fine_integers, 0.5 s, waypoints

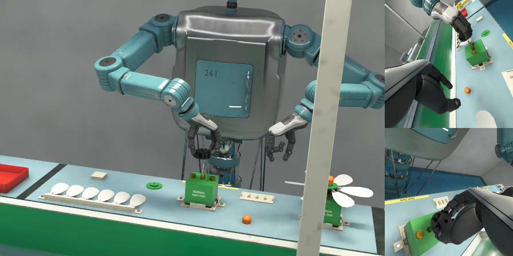R 371 -8 178, -1 -3 -100, -53 85 -2, 43, tips 16 18 124, 24 76 125, 6 77 125. L 407 232 203, 1 0 -100, -47 88 0, 16, tips 15 -25 124, 16 -68 125, 7 -44 74. Base. Camera 2046 339 810, -93 -21 -31, -24 97 5
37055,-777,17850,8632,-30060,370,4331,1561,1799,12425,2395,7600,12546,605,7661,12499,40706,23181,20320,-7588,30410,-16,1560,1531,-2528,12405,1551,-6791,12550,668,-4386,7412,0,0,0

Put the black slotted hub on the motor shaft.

37059,48,16250,8642,-30122,313,2959,1645,3346,12134,2274,6759,12433,619,6850,12321,40607,23181,20363,-7688,30412,-105,1495,1585,-2445,12410,1547,-6768,12549,665,-4400,7418,-30,1,-1
